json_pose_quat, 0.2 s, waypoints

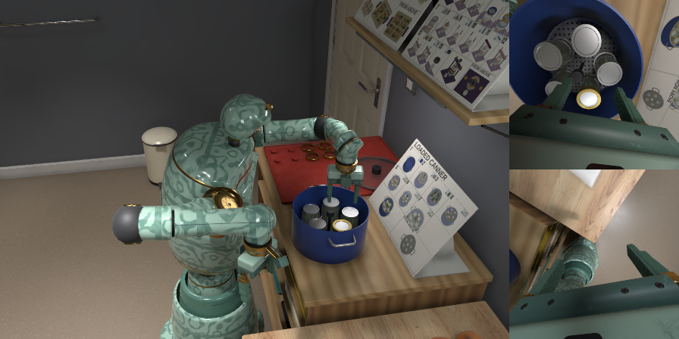R 230 -420 196, 0 0 -100, -48 -88 0, 110. L 470 0 172, 0 0 -100, 100 0 0, 73. Base. Camera 319 -1267 1100, -9 83 -54, 99 10 -1
{"right": {"position": [0.230, -0.420, 0.196], "rotation": [0.000, -0.969, 0.248, -0.002], "gripper": 0.110}, "left": {"position": [0.470, 0.000, 0.172], "rotation": [0.000, -0.707, -0.708, -0.001], "gripper": 0.073}, "base": [0.000, 0.000, 0.000]}

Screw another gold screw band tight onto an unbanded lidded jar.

{"right": {"position": [0.229, -0.419, 0.195], "rotation": [-0.001, -0.969, 0.248, -0.002]}, "left": {"position": [0.466, 0.061, 0.173], "rotation": [0.002, -0.600, -0.800, 0.000]}}
